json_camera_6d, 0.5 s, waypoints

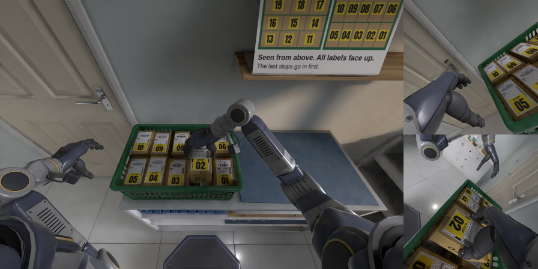R -2 81 574, 0 64 77, -100 0 0, 81, tips 15 2 125, 20 99 126, 4 96 125, -13 96 122, -28 95 107. L -382 95 536, 1 43 90, 1 90 -43, 90, tips 15 6 125, 21 -99 125, 4 -99 125, -13 -99 121, -28 -100 105. Base. Head 0 50. Camera 749, 0 -64 -77
{"right": {"position": [-0.002, 0.081, 0.574], "rotation": [0.002, 0.766, -0.642, -1.000, 0.003, 0.000], "gripper": 0.081, "thumb": [0.015, 0.002, 0.125], "index": [0.020, 0.099, 0.126], "middle": [0.004, 0.096, 0.125], "ring": [-0.013, 0.096, 0.122], "little": [-0.028, 0.095, 0.107]}, "left": {"position": [-0.382, 0.095, 0.536], "rotation": [1.000, -0.009, -0.006, 0.006, 0.901, -0.433], "gripper": 0.090, "thumb": [0.015, 0.006, 0.125], "index": [0.021, -0.099, 0.125], "middle": [0.004, -0.099, 0.125], "ring": [-0.013, -0.099, 0.121], "little": [-0.028, -0.100, 0.105]}, "base": [0.000, 0.000, 0.000], "head": [0.000, 0.871]}

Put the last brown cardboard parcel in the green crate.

{"right": {"position": [-0.001, 0.092, 0.586], "rotation": [0.002, 0.768, -0.641, -1.000, 0.001, -0.003], "gripper": 0.066, "thumb": [0.016, 0.030, 0.123], "index": [0.021, 0.089, 0.128], "middle": [0.004, 0.087, 0.125], "ring": [-0.012, 0.092, 0.122], "little": [-0.028, 0.095, 0.107]}, "left": {"position": [-0.381, 0.094, 0.536], "rotation": [1.000, -0.004, -0.007, 0.001, 0.901, -0.434], "gripper": 0.090, "thumb": [0.015, 0.006, 0.125], "index": [0.021, -0.100, 0.126], "middle": [0.004, -0.099, 0.125], "ring": [-0.012, -0.100, 0.121], "little": [-0.028, -0.100, 0.105]}, "base": [0.000, 0.000, 0.000], "head": [0.003, 0.870]}
